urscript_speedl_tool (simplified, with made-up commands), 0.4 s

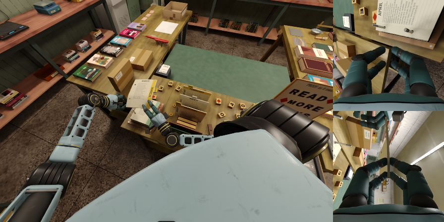R -100 490 319, -60 -15 79, -15 -94 -30, 0, tips 18 -7 130, 19 7 131, -19 7 131, -19 -7 131. L -274 589 402, 33 80 51, -14 57 -81, 11, tips 19 13 131, 19 -14 131, -19 -14 131, -19 14 131. Base. Head -30 60. Camera 738, 0 87 50, 100 0 0

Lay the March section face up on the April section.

right: speedl(in_tool([0.082, -0.171, -0.013, -0.14, -0.40, 0.56]), a=5)
right: rq_move(254)
right: set_thumb([0.000, 0.000, 0.000])
right: set_index([0.000, 0.000, 0.000])
right: set_middle([0.000, 0.000, 0.000])
right: set_ring([0.000, 0.000, 0.000])
left: speedl(in_tool([-0.001, 0.001, 0.000, 0.00, 0.00, 0.00]), a=5)
left: rq_move(229)
left: set_thumb([0.000, 0.000, 0.000])
left: set_index([0.000, 0.000, 0.000])
left: set_middle([0.000, 0.000, 0.000])
left: set_ring([0.000, 0.000, 0.000])
set_base([0.000, 0.000, 0.000])
set_head([0.00, 0.00])
